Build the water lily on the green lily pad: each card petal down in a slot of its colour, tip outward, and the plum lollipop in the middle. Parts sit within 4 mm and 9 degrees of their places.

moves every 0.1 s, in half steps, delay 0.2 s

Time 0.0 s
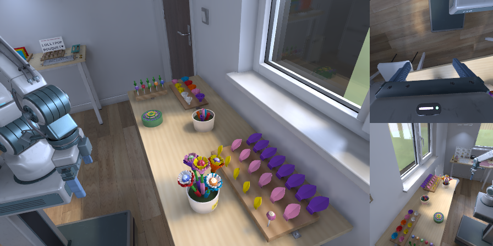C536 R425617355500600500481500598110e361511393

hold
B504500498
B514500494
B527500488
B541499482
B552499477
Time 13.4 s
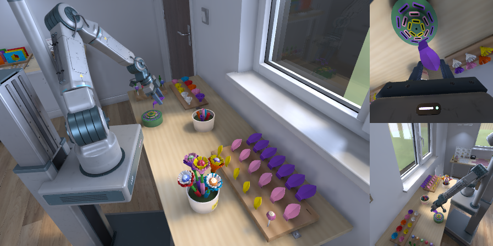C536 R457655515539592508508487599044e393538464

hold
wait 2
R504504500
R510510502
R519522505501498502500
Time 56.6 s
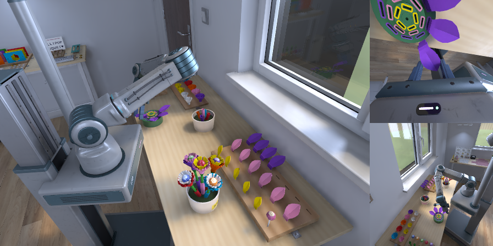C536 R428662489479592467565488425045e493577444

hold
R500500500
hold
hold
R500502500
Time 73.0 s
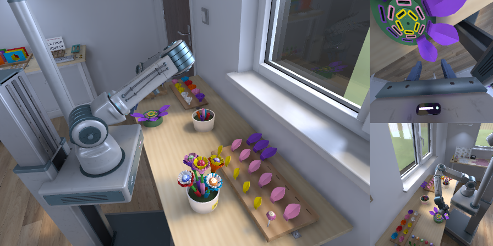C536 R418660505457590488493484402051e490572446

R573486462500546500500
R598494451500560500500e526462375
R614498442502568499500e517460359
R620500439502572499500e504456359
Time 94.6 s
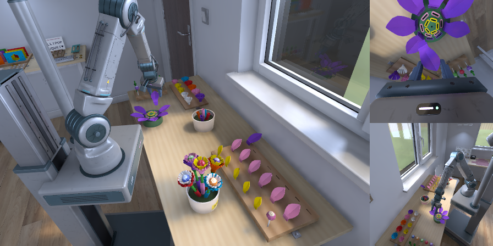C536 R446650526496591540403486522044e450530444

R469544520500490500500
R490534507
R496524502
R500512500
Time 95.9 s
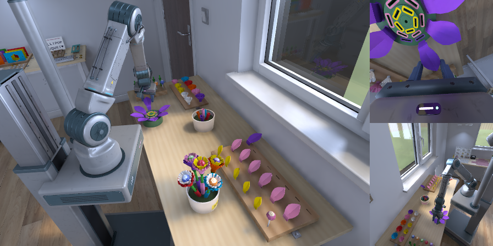C536 R433663535490592538401486508044e449540459

R503506497
R501508497
R501510497
R500510496503500501500
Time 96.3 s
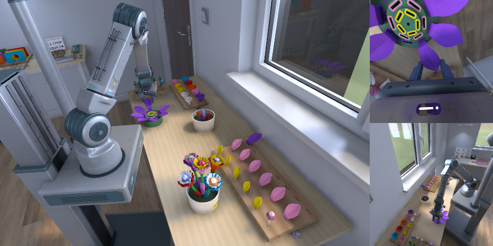C536 R434665534489593536401485507044e452542459

R500508496505500502500
R500506496507500501500
R501506497507500501500
R499506498505500502500
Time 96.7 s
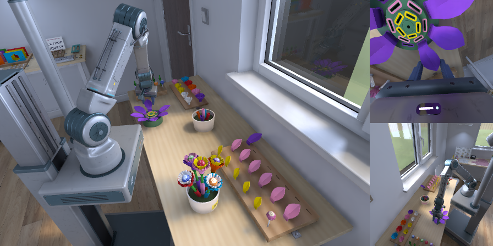C536 R434667534488592537401485507044e452542459

R501506497505500502500
hold
hold
hold
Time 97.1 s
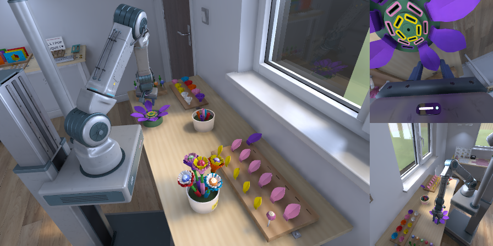C536 R434668533487590541402483506044e452543460

R500500500500500500506
hold
hold
hold
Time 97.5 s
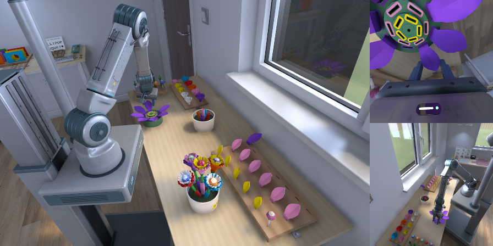C536 R434668533487590542402483506051e452543460

R500498500
R500496500
R500490500
R500476500
R502458499
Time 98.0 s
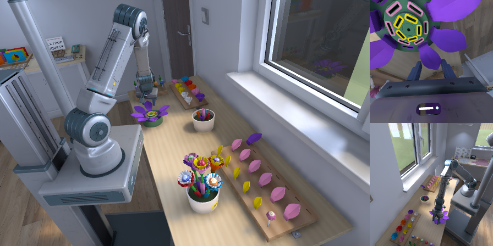C536 R434668533487590542402483506050e452542459

R503442497
R508434492500502500500
R521440478500506500500
R541454458499512498500
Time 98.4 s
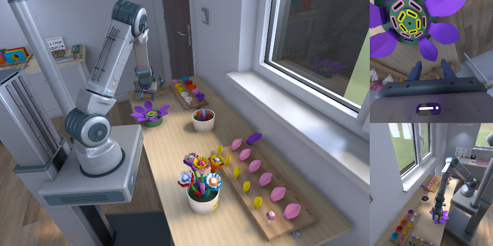C536 R435658533487590542402483506050e453539454

R566474432497520499500
R585490415497526497500
R600498404497530497500
R605500404497532497500
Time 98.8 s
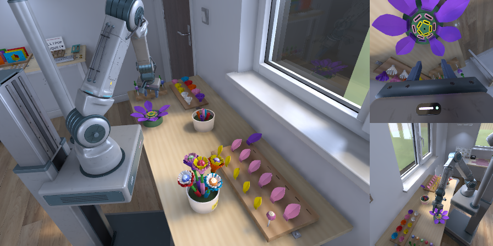C536 R445650522492590542403484517050e454531442

R609502405496532495500
R612502408496530495500
R613502409496530495500
R614502411497532497500
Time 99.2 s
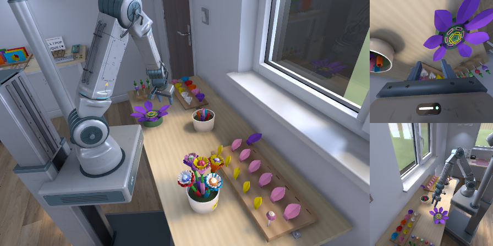C536 R467650503504591540409487539050e455526429

R616502415497532497500
R616500417494532496500
R619500418494532496500
R619500422495532498500
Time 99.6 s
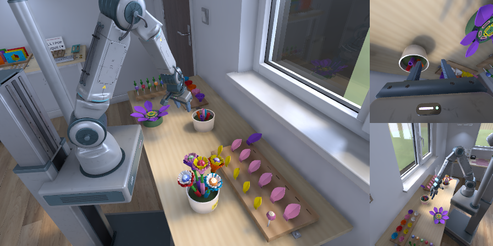C536 R491651485515592536419490558050e459525419

R624502424495530498500
R625502426495530498500
R626502428495532498500
R627502432495532498500e544530481
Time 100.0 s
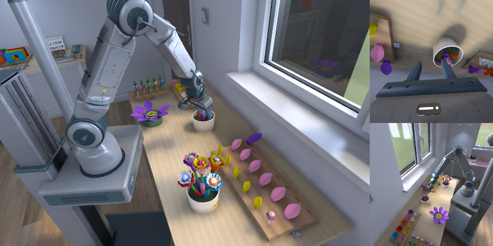C536 R513651471522593529432493573050e465527411

R632512436495532498500
R633526440495530498500
R625540452495526498500
R609550464497522499500
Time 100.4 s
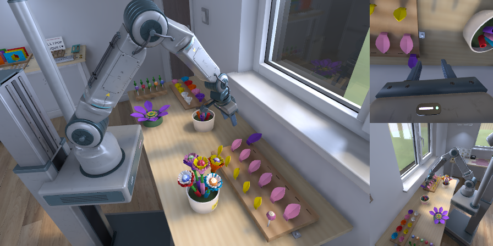C536 R543653455529594519453497588050e474534407

R579552481497516499500
R551546491
R527534501499502498500
R514524503
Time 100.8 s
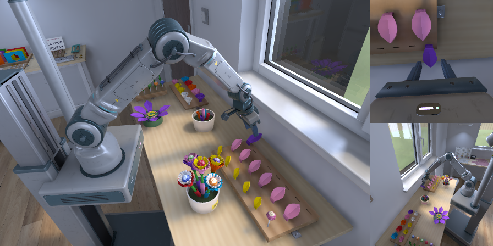C536 R563663448531594512466499594050e487547408

R505514502
R501506502
hold
hold
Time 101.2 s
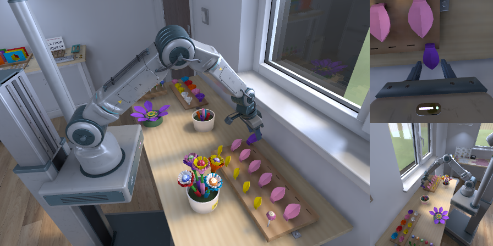C536 R566667448532594512466499594050e491552410

hold
R500504500
R503508501
R504516500
R505520502
